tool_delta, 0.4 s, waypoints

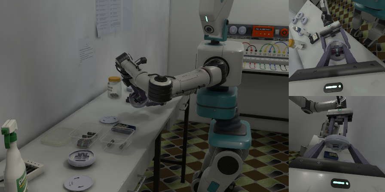R -14 526 1604, -58 -14 -80, -78 -17 60, 102. L -11 495 1593, 29 77 57, 62 31 -72, 49. Base. Camera 648, 0 30 95, 100 -2 0

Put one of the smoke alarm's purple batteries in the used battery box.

R502500501500501500490 L501500492500500500490 B500500500
